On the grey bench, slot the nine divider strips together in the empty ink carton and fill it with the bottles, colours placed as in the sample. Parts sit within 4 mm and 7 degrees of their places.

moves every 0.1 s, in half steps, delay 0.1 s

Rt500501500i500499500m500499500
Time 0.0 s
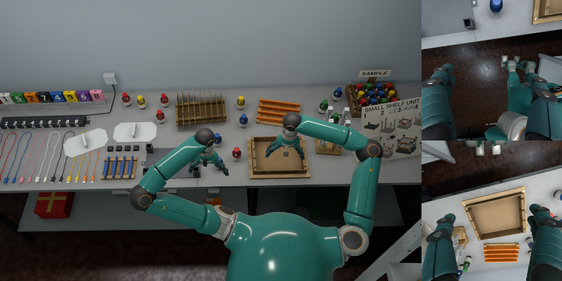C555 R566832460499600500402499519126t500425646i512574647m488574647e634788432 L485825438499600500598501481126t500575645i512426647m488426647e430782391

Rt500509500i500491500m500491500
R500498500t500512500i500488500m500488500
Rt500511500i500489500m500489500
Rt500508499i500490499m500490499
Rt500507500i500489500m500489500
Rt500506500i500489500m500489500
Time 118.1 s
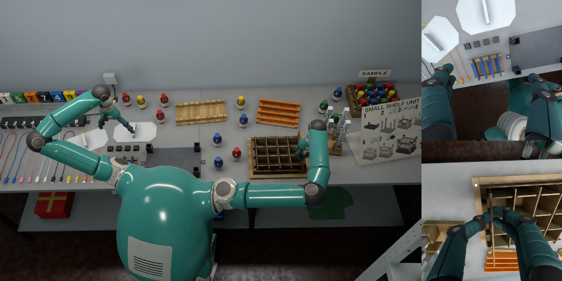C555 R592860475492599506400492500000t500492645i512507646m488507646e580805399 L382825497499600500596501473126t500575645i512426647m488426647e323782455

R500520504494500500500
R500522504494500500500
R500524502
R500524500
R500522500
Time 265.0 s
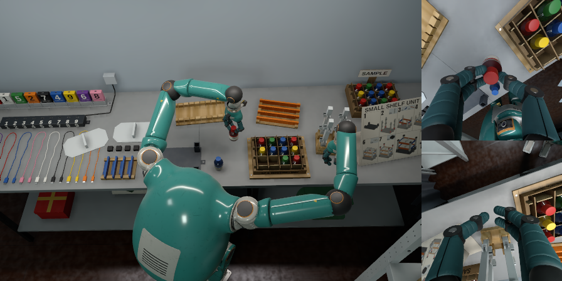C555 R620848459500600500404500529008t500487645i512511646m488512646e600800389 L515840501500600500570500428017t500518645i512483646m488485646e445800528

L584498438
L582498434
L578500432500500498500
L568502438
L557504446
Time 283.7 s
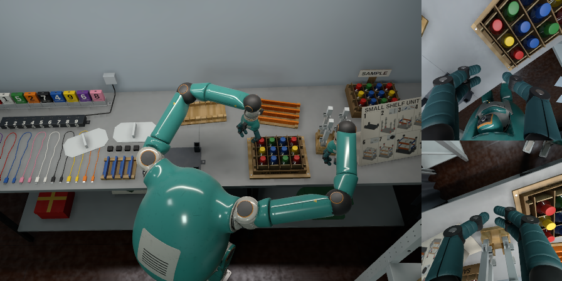C555 R620848459500600500404500529008t500487645i512511646m488512646e600800389 L529836487498600500570502428038t500528645i512473647m488473647e464793517

hold
hold
hold
hold
hold
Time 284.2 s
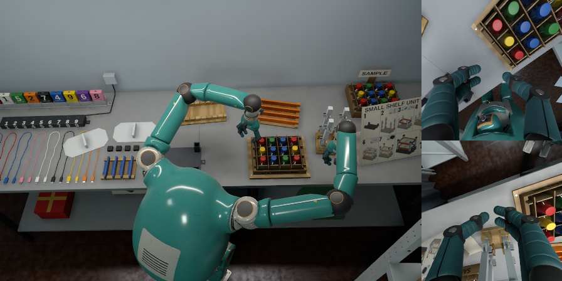C555 R620848459500600500404500529008t500487645i512511646m488512646e600800389 L529836487498600500570502428038t500528645i512473647m488473647e464793517

done
